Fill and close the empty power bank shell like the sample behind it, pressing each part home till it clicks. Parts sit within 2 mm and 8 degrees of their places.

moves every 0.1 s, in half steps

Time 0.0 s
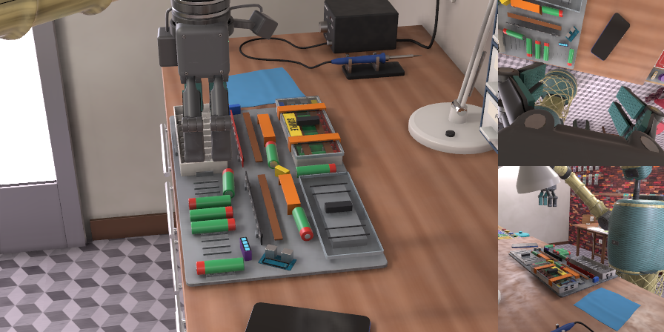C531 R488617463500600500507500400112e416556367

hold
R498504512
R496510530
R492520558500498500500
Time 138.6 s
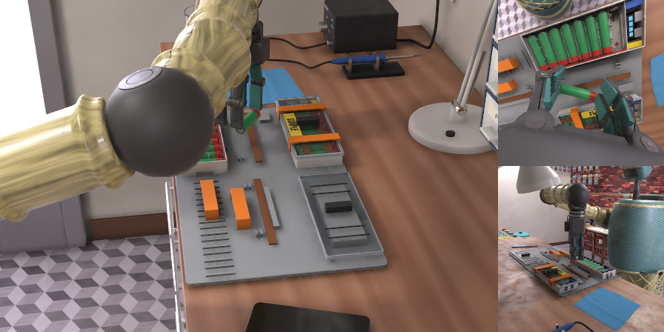C531 R492659563498600500547501588064e477603442

R447500559502572492500e484460548
R447500559502574492500e481458551
R447500559504574493500e479458555
R447500559504572491500e476460556
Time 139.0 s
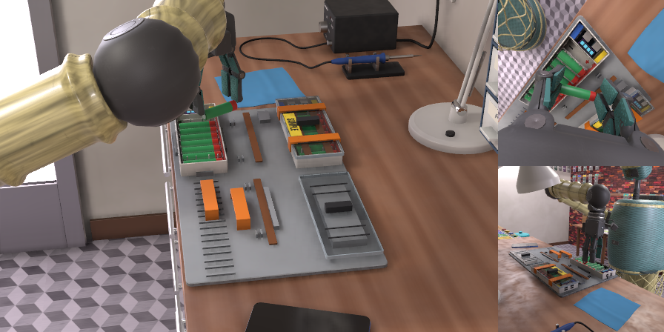C531 R481659576504600501586496551064e473594454

R452502554506566493500e475462552
R458504546506558493500e478468547
R471510531505542495500
R482514517502524498500
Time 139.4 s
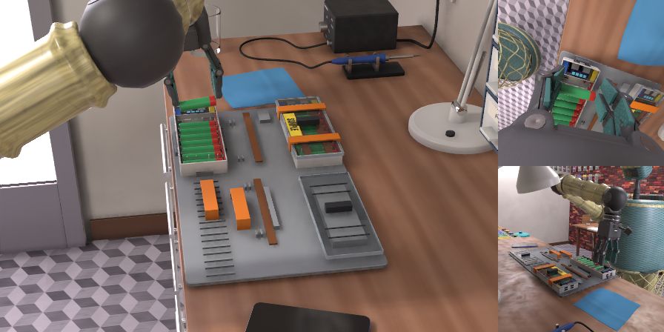C531 R473660584509600501598490516064e468587464

R493510507502510500500
hold
hold
hold
hold
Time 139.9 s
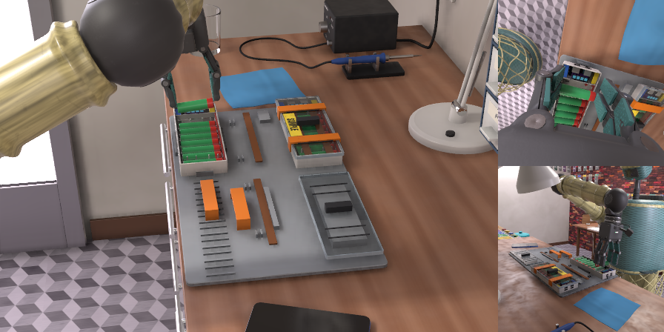C531 R472661585509600502599491514064e468587465

R500510500
R498520498498498500500
R498520498
R498512500500500502500
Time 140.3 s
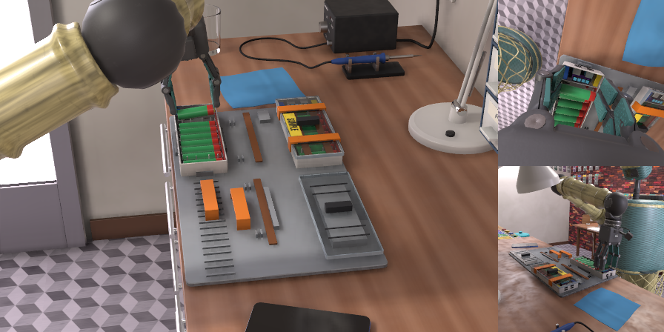C531 R472665585509600501599491515064e468588465

R500510500500500510500
R502512500499500516500e514534501
R504512501498500512500e512530502
R502506500499500506510
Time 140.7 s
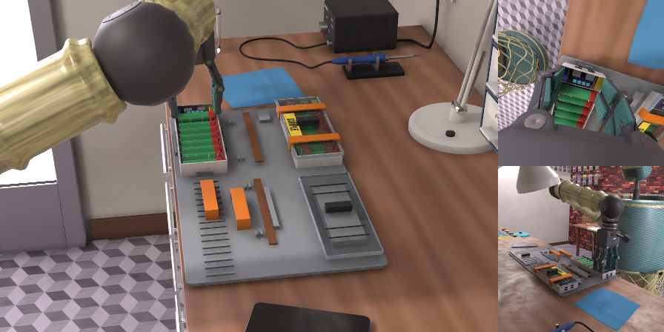C531 R473667585501600500599499514065e471593465

R498498500500500502506
hold
hold
hold
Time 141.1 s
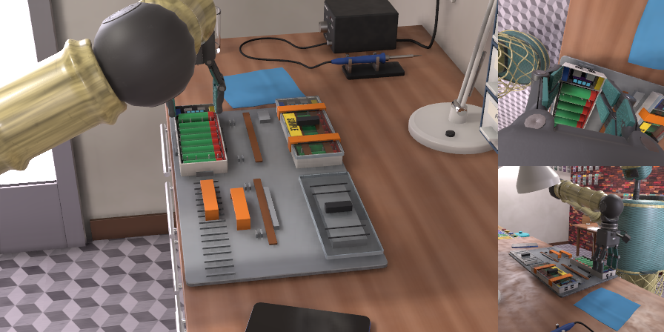C531 R473667585500600500599500514070e471593465

R500494500
R500490500500500500460
R501492496500500500460
R502498492502500500467
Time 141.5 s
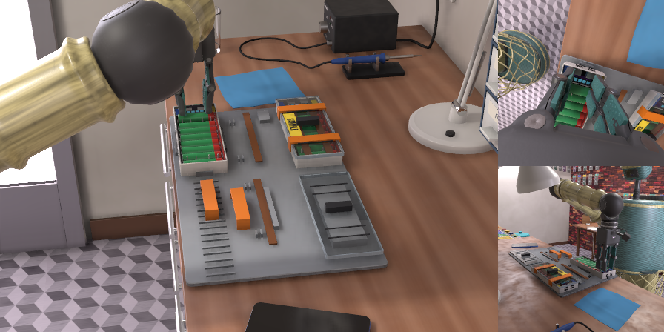C531 R473666584500600500599500514025e471593465

R502500492
hold
R500504502
R500510502
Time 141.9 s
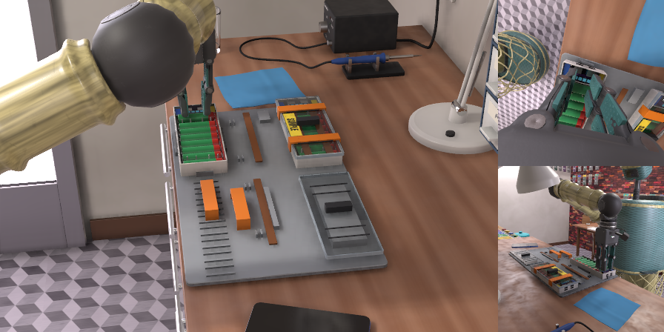C531 R473666584500600501599500514026e471593463

R500516500
R500522500
R500530502
R500530502e508518502
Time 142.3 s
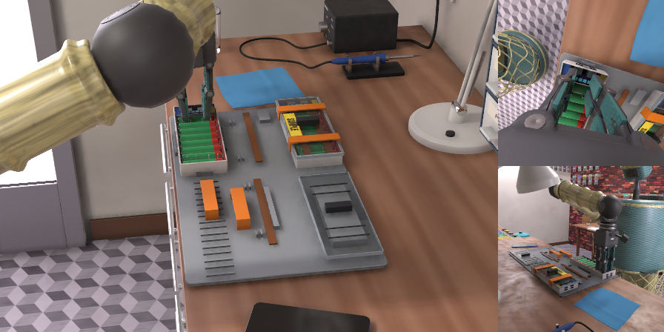C531 R473668583500600501599500514026e471593464

R500532502
hold
hold
R500520502
R500508502
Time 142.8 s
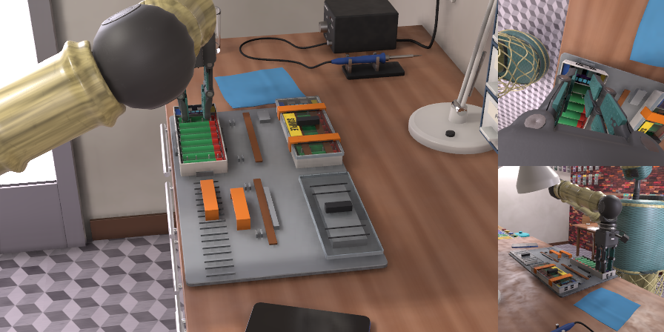C531 R473668583500600500599500514026e471594464

R500492502
R502476498e497490493
R519468488e500490482
R540472475500500498494e503496474
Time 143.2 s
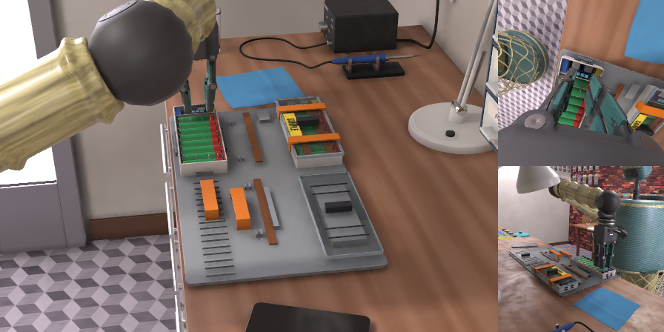C531 R474664583500600501599500515026e471592462

R565484460e510506463
R584494448e512510451
R589502443e512512451
R580508449498500500500e512518462
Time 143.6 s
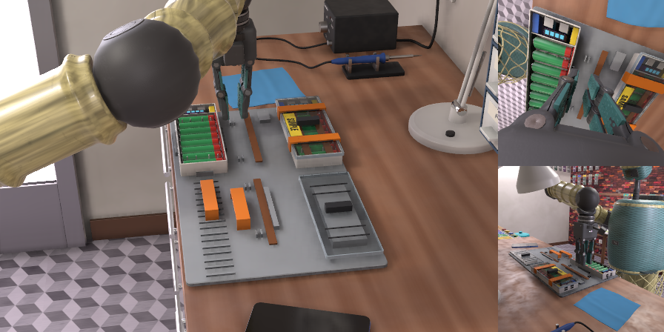C531 R493662571500600501599499515020e473594453

R554514466
R528518483
R509512496
hold
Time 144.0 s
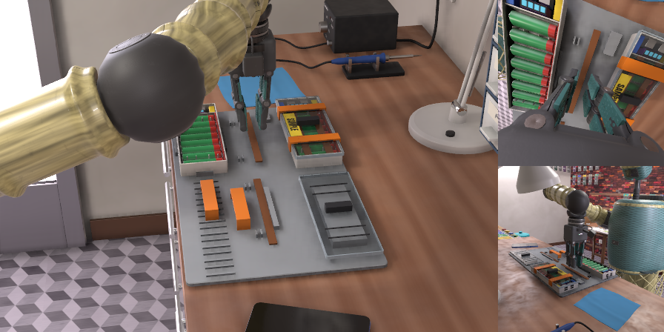C531 R499665567501600500599499515020e474596450

R500502500
hold
hold
hold
R500514500500502500500
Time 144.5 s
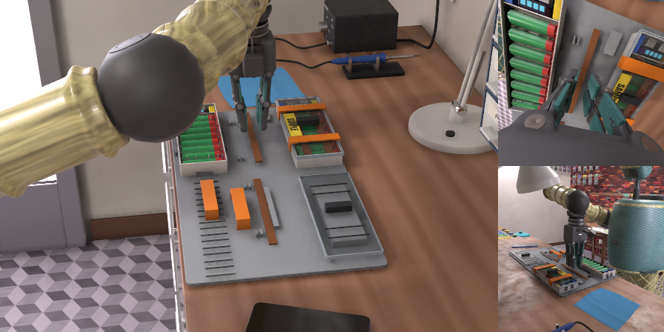C531 R499665567501600500599499514020e474596450

R500530500
R500532500
R498522502500500502500
R498510502
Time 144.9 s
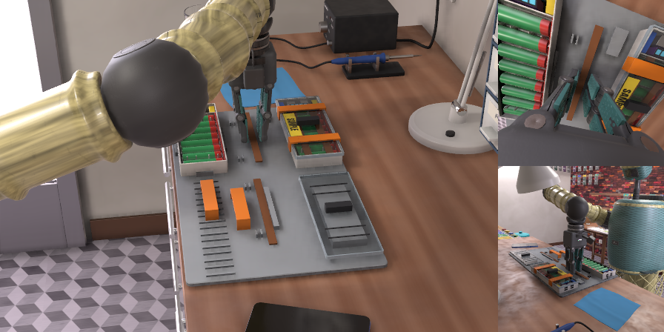C531 R499671567500600500599500514020e475598450

Re502508498
hold
R500500500500500500480
hold
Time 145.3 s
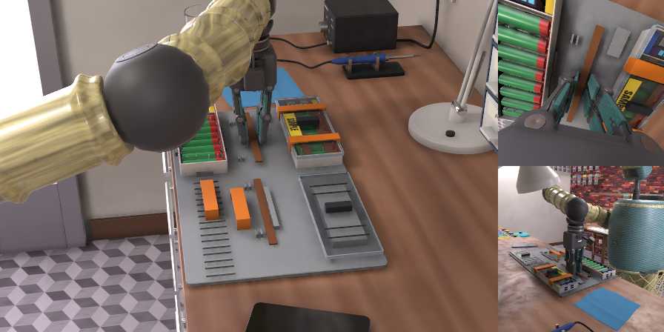C531 R499671567500600500599500514019e475599450

hold
hold
R498488500
R498470500
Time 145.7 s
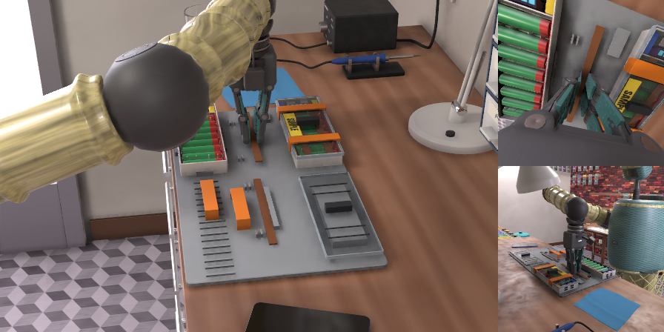C531 R499671567500600500599500514011e475599450

R488458498e493480493
R467458491e491476482
R442472482e491474474
R421488476500500500500e490476467
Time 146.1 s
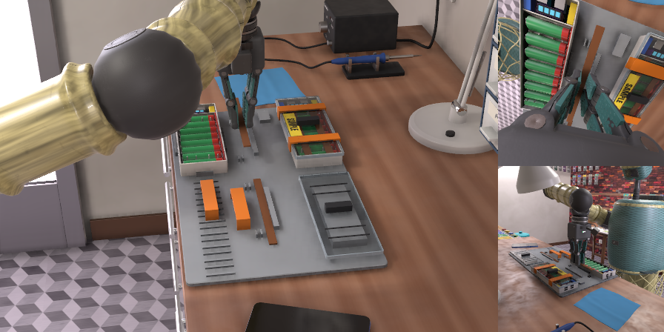C531 R492663565500600500599500514011e473594447

R427504479e495486473
R452514486
R478516496
R492510498
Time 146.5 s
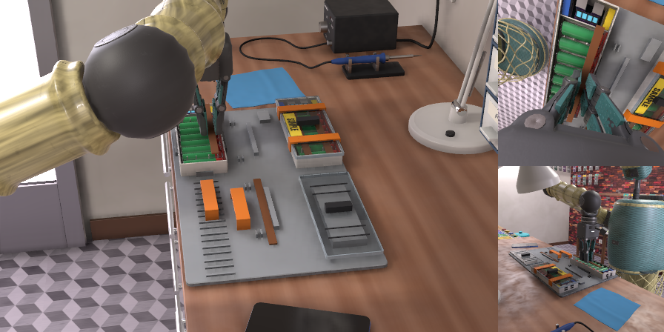C531 R481665562500600500599500514011e473592443

R498502500
hold
hold
hold
R500508500
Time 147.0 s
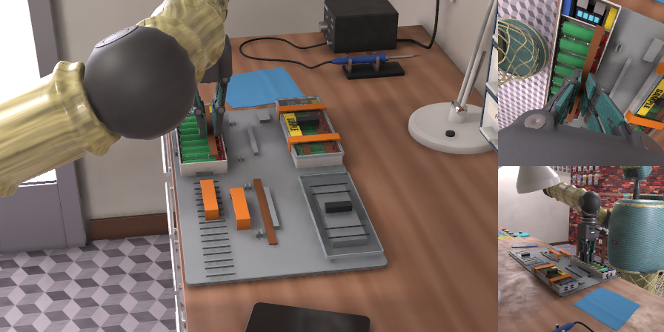C531 R481665562500600500599500514011e473592443

R500514500
R500514500
R500510500
hold
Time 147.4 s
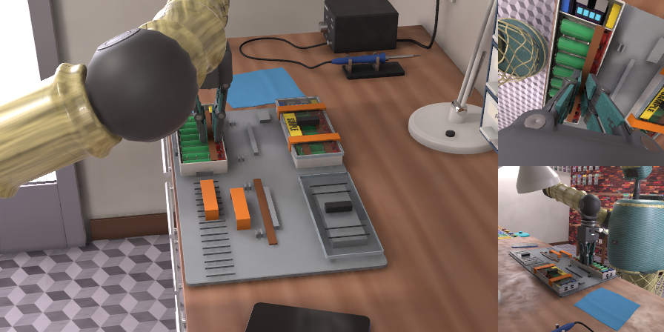C531 R481668562500600500599500514011e473593443

R498502500
hold
R500500502500498500510
R500500502500498500504
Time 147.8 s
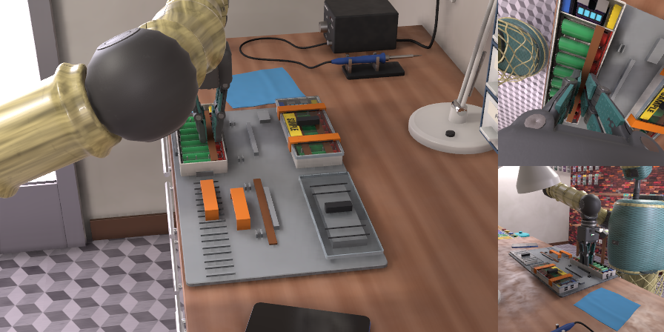C531 R481668562500600500599500515015e473593443

R500500500
R500494500
R502488500500502500485e498498498
R500488500e500502498
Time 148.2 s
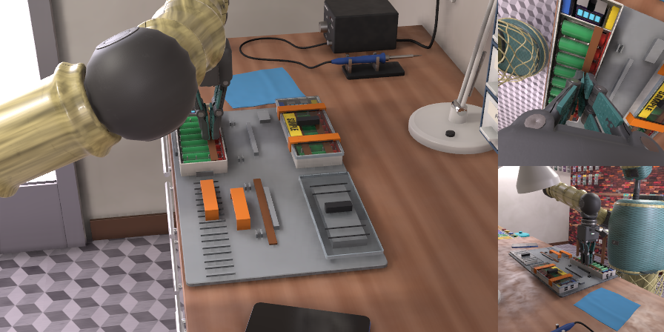C531 R481666562500600500599500514000e473592443

hold
hold
R500502500
R500504500
R500508500
